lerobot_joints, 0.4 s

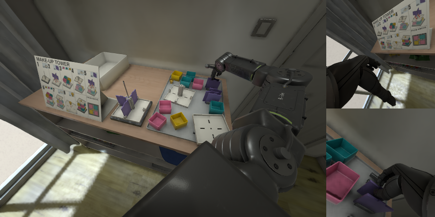R joints 109 90 -121 69 63 -50 53, 425 -733 87, 3 -4 -100, 51 -86 5, 14, tips 13 26 104, 20 53 105, 5 53 105, -8 34 56, -18 33 50. L joints -24 127 30 118 89 -50 57, 503 263 248, 0 0 -100, -100 0 0, 81, tips 13 10 103, 18 -89 104, 3 -90 105, -11 -90 102, -24 -88 86. Torso joints 699. Base. Head -38 49. Camera 114 -49 526, 52 -40 -76, -61 -79 0
{"right_j1.pos": 109.3, "right_j2.pos": 89.5, "right_j3.pos": -121.5, "right_j4.pos": 68.8, "right_j5.pos": 63.4, "right_j6.pos": -49.6, "right_j7.pos": 52.7, "right_grip.pos": 17, "right_thumb_x.pos": 12.7, "right_thumb_y.pos": 26.0, "right_thumb_z.pos": 104.2, "right_index_x.pos": 19.7, "right_index_y.pos": 52.8, "right_index_z.pos": 104.9, "right_middle_x.pos": 5.2, "right_middle_y.pos": 52.6, "right_middle_z.pos": 105.2, "right_ring_x.pos": -8.0, "right_ring_y.pos": 33.8, "right_ring_z.pos": 55.7, "right_little_x.pos": -17.6, "right_little_y.pos": 33.2, "right_little_z.pos": 49.6, "left_j1.pos": -24.4, "left_j2.pos": 127.1, "left_j3.pos": 29.6, "left_j4.pos": 118.2, "left_j5.pos": 88.6, "left_j6.pos": -50.0, "left_j7.pos": 56.6, "left_grip.pos": 100, "left_thumb_x.pos": 12.7, "left_thumb_y.pos": 10.3, "left_thumb_z.pos": 103.3, "left_index_x.pos": 17.8, "left_index_y.pos": -89.0, "left_index_z.pos": 104.3, "left_middle_x.pos": 3.3, "left_middle_y.pos": -89.5, "left_middle_z.pos": 105.3, "left_ring_x.pos": -10.6, "left_ring_y.pos": -90.1, "left_ring_z.pos": 102.1, "left_little_x.pos": -23.7, "left_little_y.pos": -87.9, "left_little_z.pos": 85.7, "t1.pos": 698.6, "forward.pos": 0.0, "left.pos": 0.0, "turn_left.pos": 0.0, "pan.pos": -37.9, "tilt.pos": 48.9}

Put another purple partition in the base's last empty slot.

{"right_j1.pos": 109.0, "right_j2.pos": 89.4, "right_j3.pos": -121.7, "right_j4.pos": 68.5, "right_j5.pos": 63.5, "right_j6.pos": -49.0, "right_j7.pos": 52.9, "right_grip.pos": 8, "right_thumb_x.pos": 12.7, "right_thumb_y.pos": 30.0, "right_thumb_z.pos": 104.2, "right_index_x.pos": 19.7, "right_index_y.pos": 48.8, "right_index_z.pos": 104.9, "right_middle_x.pos": 5.2, "right_middle_y.pos": 47.6, "right_middle_z.pos": 105.2, "right_ring_x.pos": -8.0, "right_ring_y.pos": 33.8, "right_ring_z.pos": 55.7, "right_little_x.pos": -17.8, "right_little_y.pos": 33.1, "right_little_z.pos": 49.1, "left_j1.pos": -24.4, "left_j2.pos": 127.1, "left_j3.pos": 29.6, "left_j4.pos": 118.2, "left_j5.pos": 88.7, "left_j6.pos": -50.0, "left_j7.pos": 56.6, "left_grip.pos": 100, "left_thumb_x.pos": 12.6, "left_thumb_y.pos": 10.3, "left_thumb_z.pos": 103.3, "left_index_x.pos": 17.8, "left_index_y.pos": -89.0, "left_index_z.pos": 104.3, "left_middle_x.pos": 3.3, "left_middle_y.pos": -89.5, "left_middle_z.pos": 105.3, "left_ring_x.pos": -10.6, "left_ring_y.pos": -90.1, "left_ring_z.pos": 102.1, "left_little_x.pos": -23.7, "left_little_y.pos": -87.9, "left_little_z.pos": 85.7, "t1.pos": 698.6, "forward.pos": 0.0, "left.pos": 0.1, "turn_left.pos": 0.0, "pan.pos": -37.8, "tilt.pos": 48.9}
